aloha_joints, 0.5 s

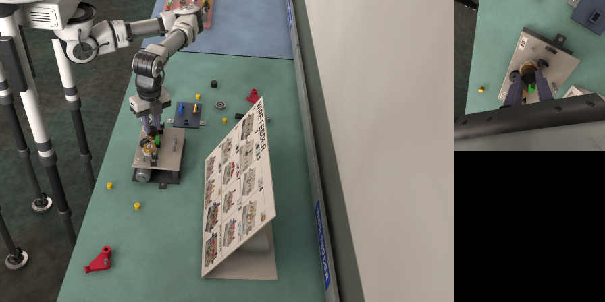R joints -28 94 77 134 78 97 124, 500 -214 111, 1 0 -100, 79 61 0, 24. Torso joints 572. Base. Camera 712 -1241 1016, 1 72 -69, 100 4 7
[-0.484, 1.640, 1.339, 2.344, 1.366, 1.687, 2.173, 0.22, 0.572, 0.000, 0.000, 0.000]

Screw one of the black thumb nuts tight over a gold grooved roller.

[-0.470, 1.599, 1.329, 2.344, 1.387, 1.732, 2.872, 0.17, 0.573, 0.000, 0.000, 0.000]
